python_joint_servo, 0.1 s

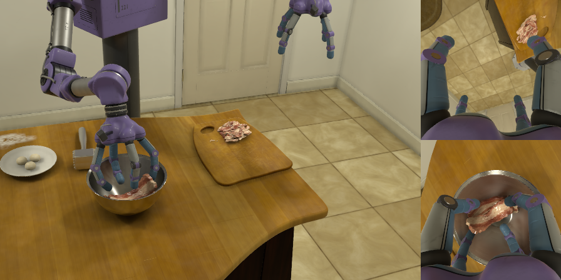R joints 37 34 77 59 -111 -138, 721 -583 95, 39 -18 -90, -87 23 -43, 75, tips 0 -47 179, 54 0 179, 0 47 179, -75 1 179. L joints 97 -8 12 130 139 -142, 787 140 322, 0 -3 -100, -13 -99 3, 195, tips 0 110 179, 110 0 179, 0 -110 179, -110 0 179. Camera 1646 -1333 982, -55 65 -53, 74 67 5
right.servo_j([0.641, 0.593, 1.345, 1.022, -1.935, -2.412])
right.gripper.move(0.075)
right.move_thumb(0.000, -0.047, 0.179)
right.move_index(0.054, 0.000, 0.179)
right.move_middle(0.000, 0.047, 0.179)
right.move_ring(-0.075, 0.001, 0.179)
left.servo_j([1.685, -0.144, 0.217, 2.260, 2.425, -2.476])
left.gripper.move(0.195)
left.move_thumb(0.000, 0.110, 0.179)
left.move_index(0.110, 0.000, 0.179)
left.move_middle(0.000, -0.110, 0.179)
left.move_ring(-0.110, 0.000, 0.179)

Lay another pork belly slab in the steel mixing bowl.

right.servo_j([0.655, 0.595, 1.334, 1.029, -1.941, -2.589])
right.move_thumb(0.000, -0.048, 0.179)
right.move_index(0.055, 0.000, 0.179)
right.move_middle(0.000, 0.048, 0.179)
right.move_ring(-0.075, 0.000, 0.179)
left.servo_j([1.688, -0.144, 0.212, 2.265, 2.420, -2.472])
